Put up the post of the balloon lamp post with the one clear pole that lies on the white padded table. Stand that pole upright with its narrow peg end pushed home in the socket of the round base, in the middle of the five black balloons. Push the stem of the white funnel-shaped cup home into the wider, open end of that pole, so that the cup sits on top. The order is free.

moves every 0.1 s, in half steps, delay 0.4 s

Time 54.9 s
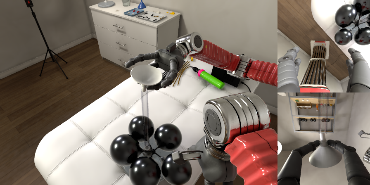C541 R500577357433504426574504433017t518484647i518517647m482565647r482434647e606616421 L534614301500600500495500600126t518574647i518426647m482426647r482574647e560567224

hold
hold
R502500500500500502500
R504498501501500506500
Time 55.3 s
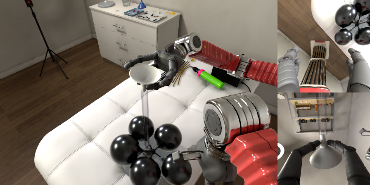C541 R499577357433504426575499433017t518484647i518517647m482565647r482434647e606616421 L534614301500600500495500600126t518574647i518426647m482426647r482574647e560567224

R506498499501500514500
R510500500502500523500
R510500500503500517500
R508500499
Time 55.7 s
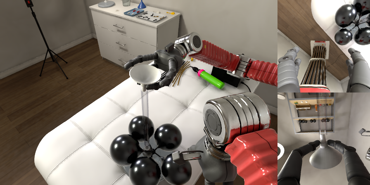C541 R499577357433504426574499433017t518484647i518517647m482565647r482434647e606616421 L534614301500600500495500600126t518574647i518426647m482426647r482574647e560567224

hold
R502500500
R502500500499500496500
R500500500499500494500
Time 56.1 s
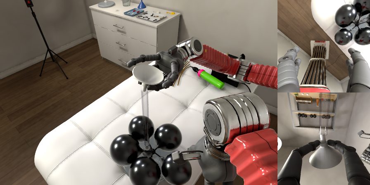C541 R501577357433497426574509433017t518484647i518517647m482565647r482434647e608621420 L534614301500600500495500600126t518574647i518426647m482426647r482574647e560567224

hold
hold
hold
R498496500500500488500
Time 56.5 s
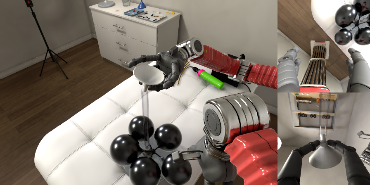C541 R501578357433497426574509433017t518484647i518517647m482565647r482434647e608620420 L534614301500600500495500600126t518574647i518426647m482426647r482574647e560567224

R492496501500500476500
R491494502499500473500
R494496501498500475500
R496500501499500482500
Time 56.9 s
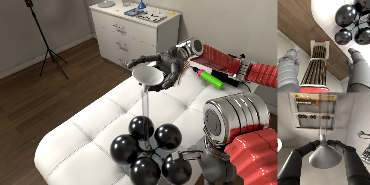C541 R501578357433498426574508433017t518484647i518517647m482565647r482434647e608620421 L534614301500600500495500600126t518574647i518426647m482426647r482574647e560567224

R498502500502500490500
R500502498501500496500
R502502500
R502502500
